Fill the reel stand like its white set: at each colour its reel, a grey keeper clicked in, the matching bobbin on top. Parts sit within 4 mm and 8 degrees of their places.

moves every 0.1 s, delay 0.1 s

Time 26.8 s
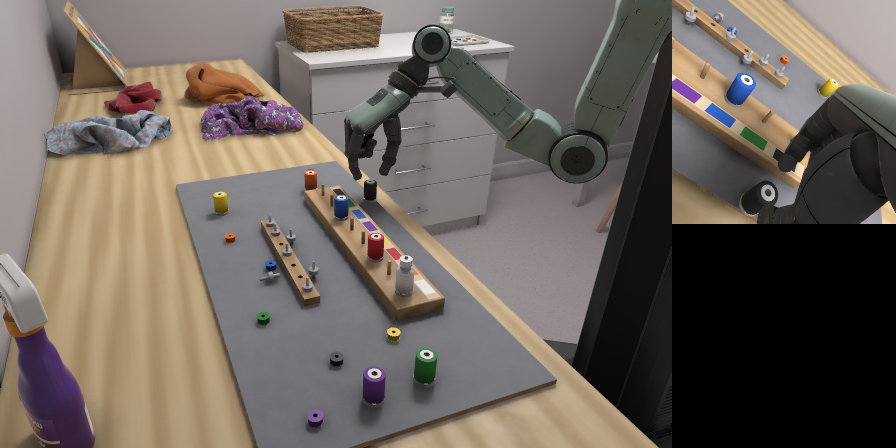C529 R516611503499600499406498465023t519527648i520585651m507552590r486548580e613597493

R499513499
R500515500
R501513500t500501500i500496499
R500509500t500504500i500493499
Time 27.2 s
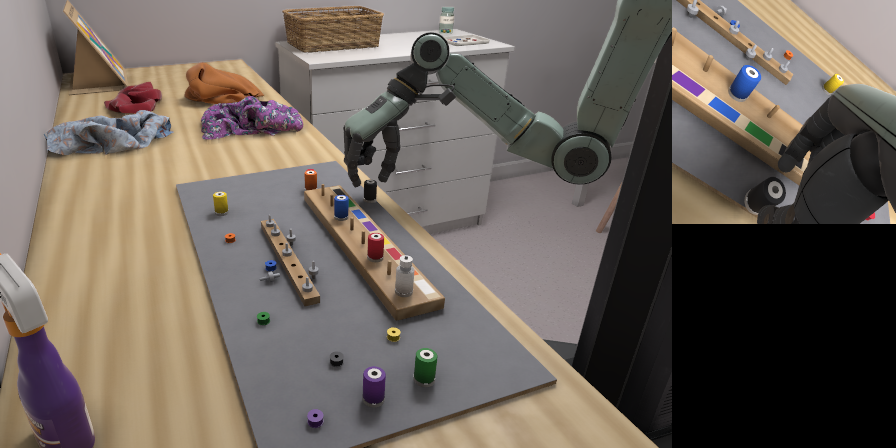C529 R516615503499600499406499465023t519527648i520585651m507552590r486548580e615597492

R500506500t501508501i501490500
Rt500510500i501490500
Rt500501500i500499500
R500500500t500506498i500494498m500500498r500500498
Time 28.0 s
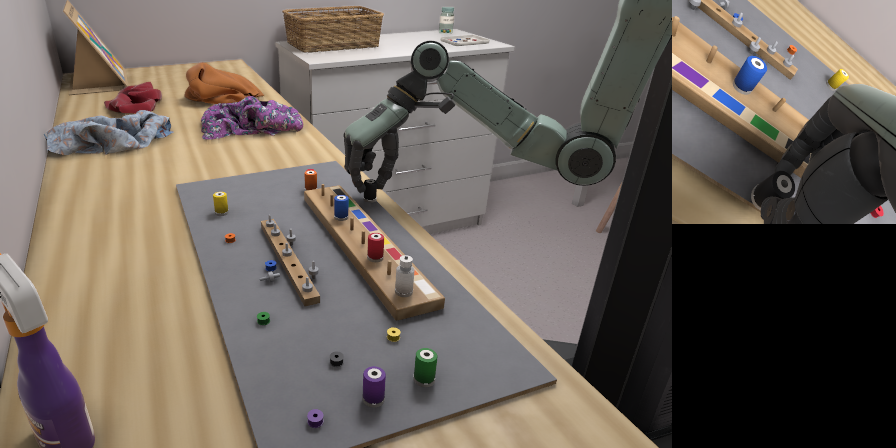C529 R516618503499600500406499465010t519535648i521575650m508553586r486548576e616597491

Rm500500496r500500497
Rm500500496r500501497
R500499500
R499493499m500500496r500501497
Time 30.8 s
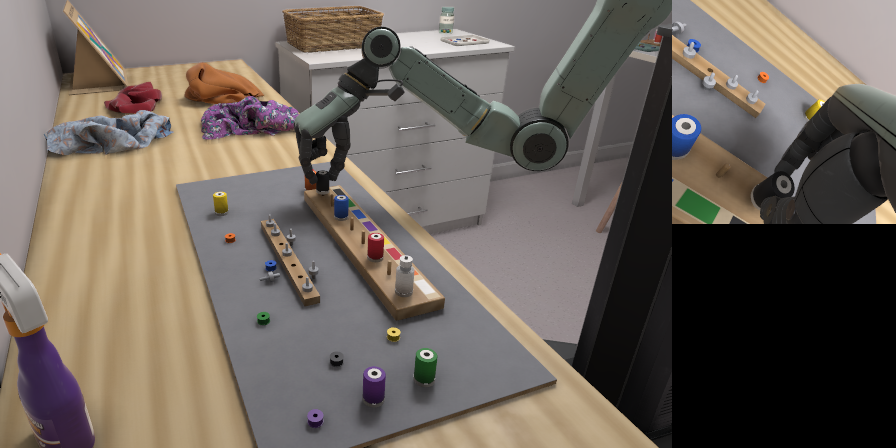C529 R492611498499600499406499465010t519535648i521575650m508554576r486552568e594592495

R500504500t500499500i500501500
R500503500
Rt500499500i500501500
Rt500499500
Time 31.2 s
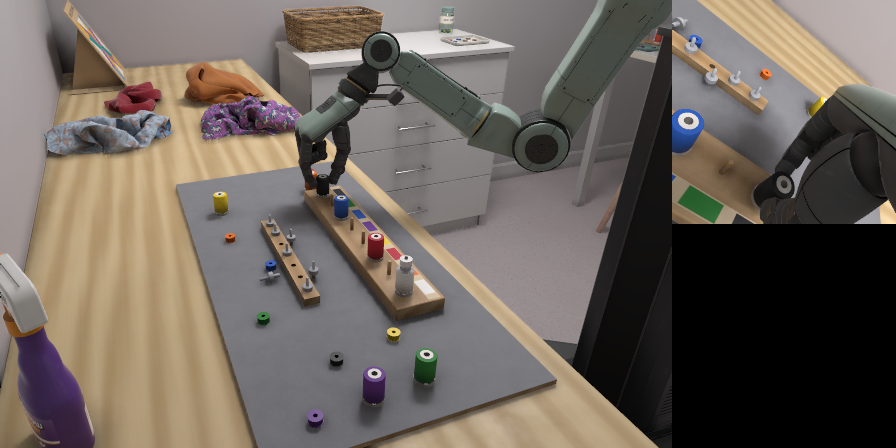C529 R492613498499600499406499465012t519534648i521576650m508554576r486552568e595592495

Rt500498500i499502500
Rt500497500i499503500
Rm500500501r500500501
Rt501499500i500502500m500501504r500498505
Ri500502500m500500507r500499506
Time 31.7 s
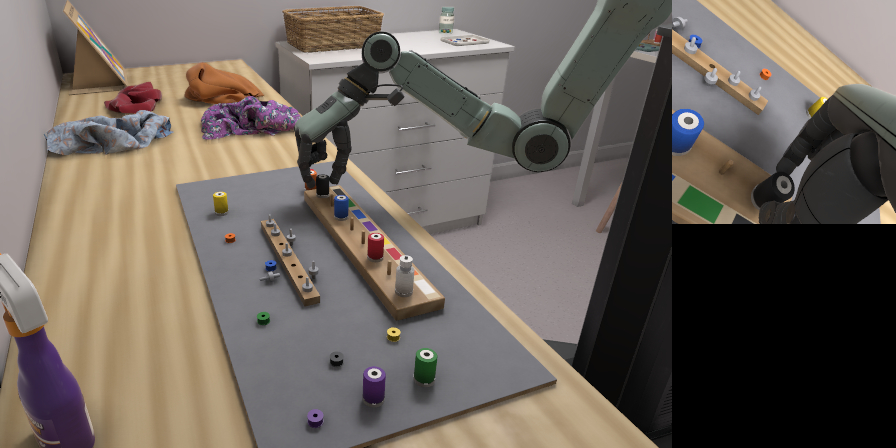C529 R492613498499600500406499465017t519531648i520580650m508554577r486552569e595592495

Rm500496507r500499506
Rm500498508r500499506
R500497500t499497500i499503500m499501504r500498505
R500491500i499504500m499502504r500498504
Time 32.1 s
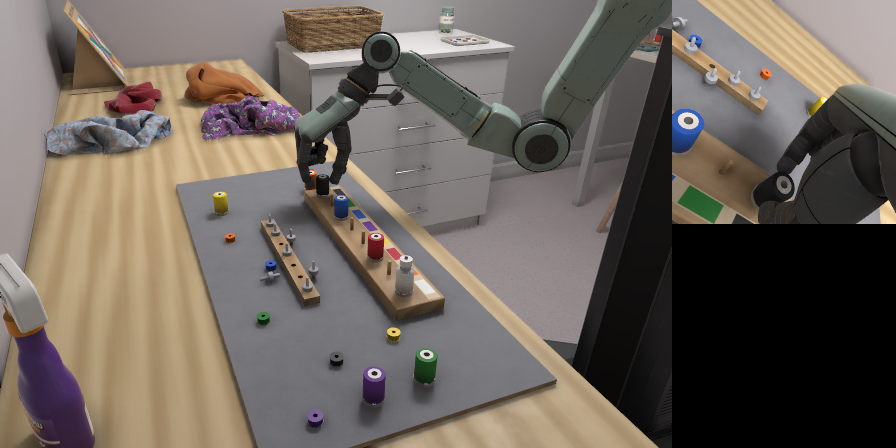C529 R492612498499600499406499465017t520531648i520582650m508551585r486550576e595592495

R497488508t500497500m500500503r500499503
R492489521t500498500m500500502
R488495531m500500502
R486501535m500500501
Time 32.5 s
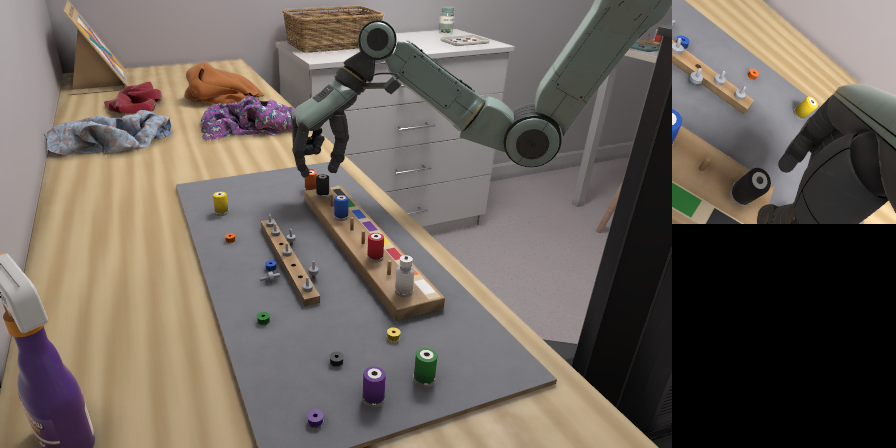C529 R490608504499600500406498465022t519528648i520585650m508553588r486549580e591590497

R488506530
R493507520
R497505510
R499502503
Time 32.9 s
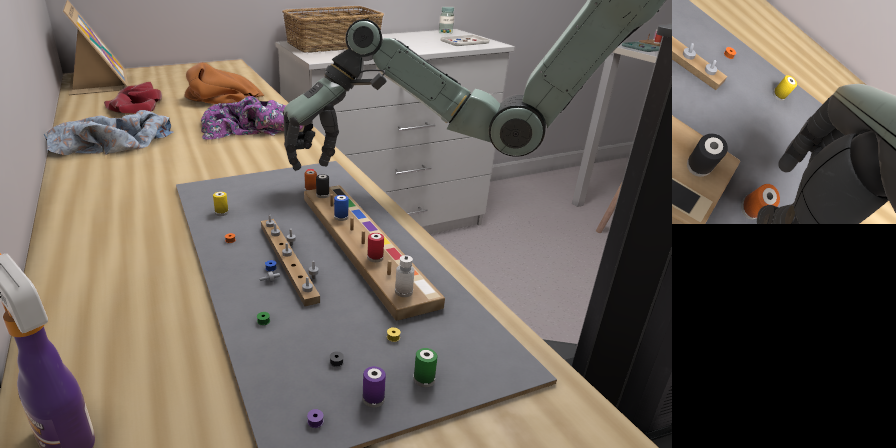C529 R485610515499600499407499464023t519527648i520586650m508552589r486549580e586587503

hold
hold
R500506500
R500512500
R501515500
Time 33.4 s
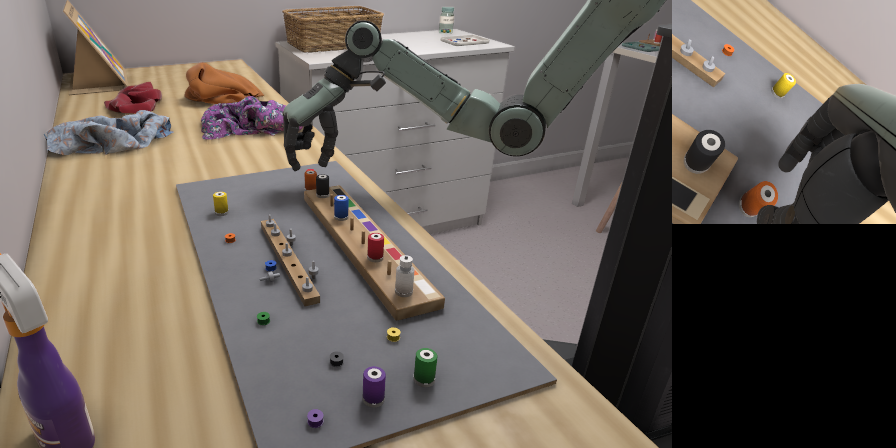C529 R485612515499600499406499465023t519527648i520586650m508552589r486549580e587587503

R500514500t500501500i500498500
R500509500t500505500i501494500
R500504499t500508500i501491500
R500502499t500510500i501489500
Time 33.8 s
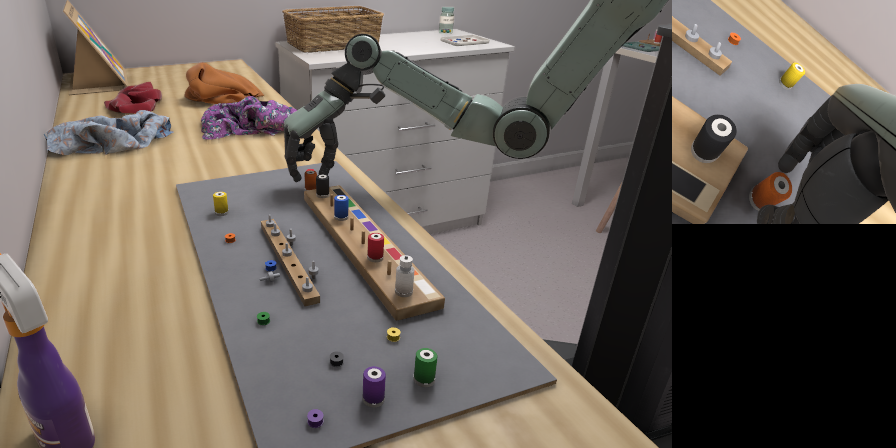C529 R485617515499600499406499465021t519528648i520584650m508552589r486549580e588588502

Rt500508500i500494500
Rt500499500i500498500
Rt501501499i501496498r500500499
Rt501505498i501492497m500500497r500500497
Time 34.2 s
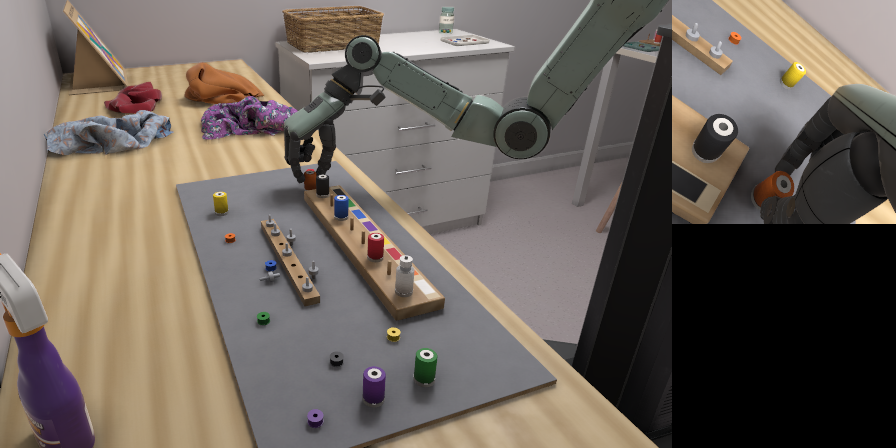C529 R485618515499600499406499465011t519534649i521577651m508552589r486549580e589589502

Rt501510497i501490497m500500496r500500496
R500499500i501492498
R500492500m500500496r500500497
R500481500m500500496r500500497
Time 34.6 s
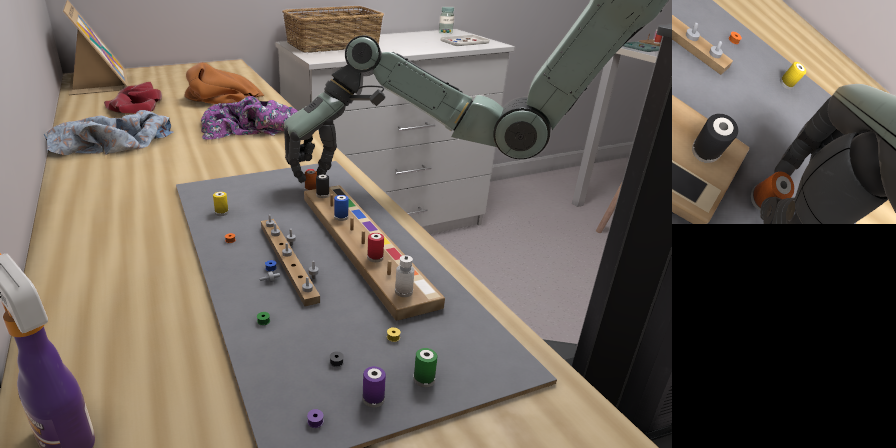C529 R485617515499600499406499465009t519535648i521575650m508553586r486549576e588588502

R501466498m500500496r500500497
R503456494m500500496r500501497
R507457481m500500496r500501497
R513465466
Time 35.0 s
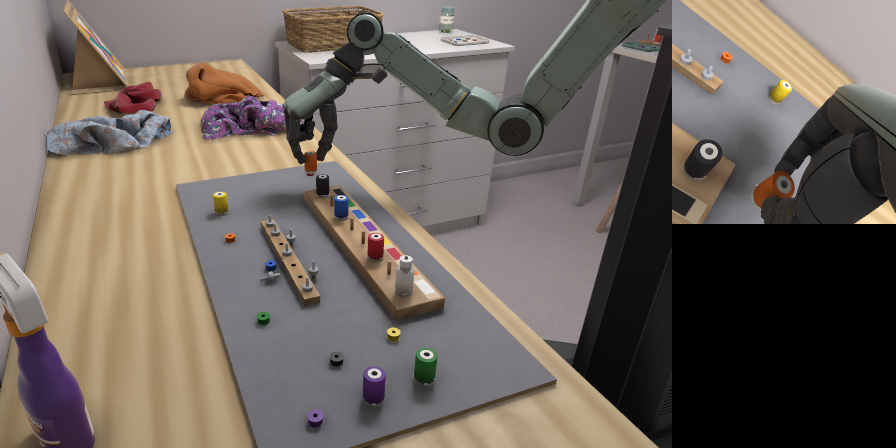C529 R486604514498600500406498465009t519535648i521575650m508553581r486549573e585587503

R517479456m500500497r500501497
R519491450
R520499448m500501498r500501497
R520501448
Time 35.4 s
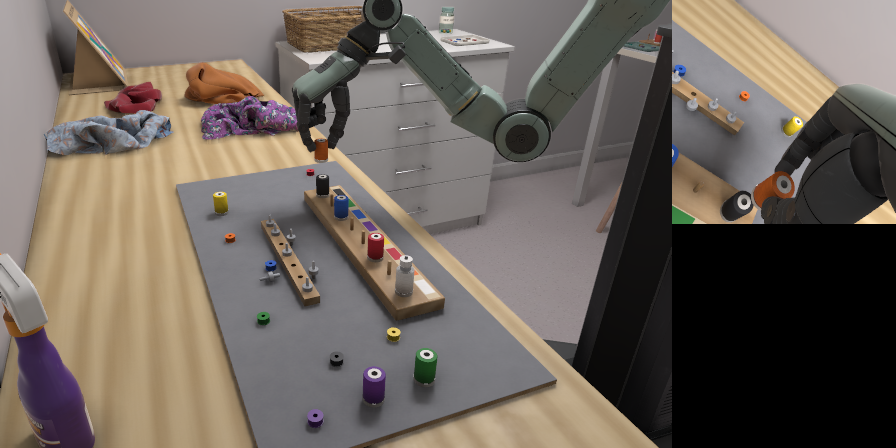C529 R493594493498600500406498465009t519536648i521575650m508553577r486550569e589590494

R520501448
R521501448
R521501449
R520501449
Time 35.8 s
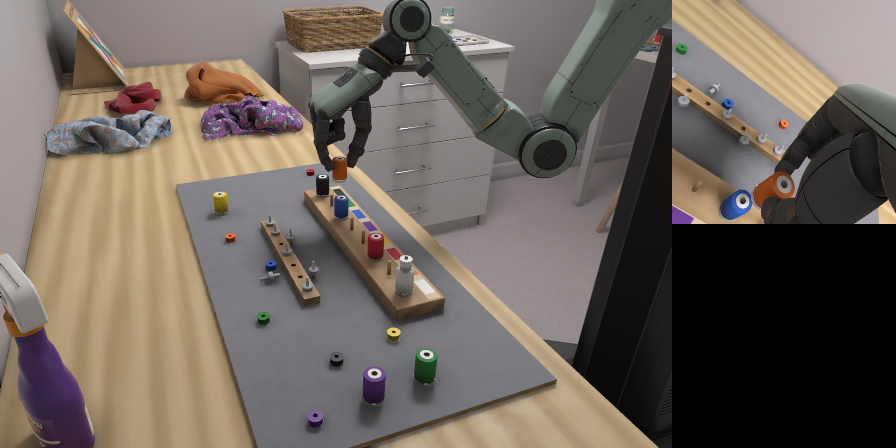C529 R502595470498600500406498465010t519536648i521575650m508554576r486551568e597593485

R520501449
R520501449
R520501449
R519504449
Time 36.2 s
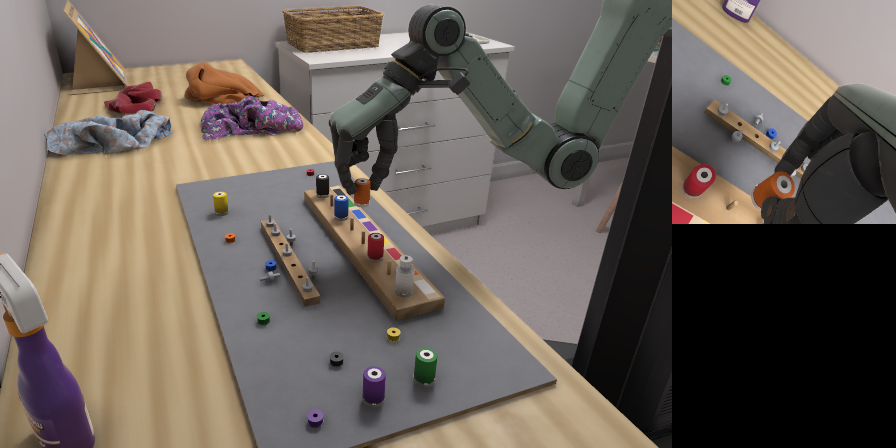C529 R510595451498600500406499465010t519536648i521575650m508554576r486551568e601594480

R518513453
R516521460
R510521476
R504518490t502508498m500500499r500501500
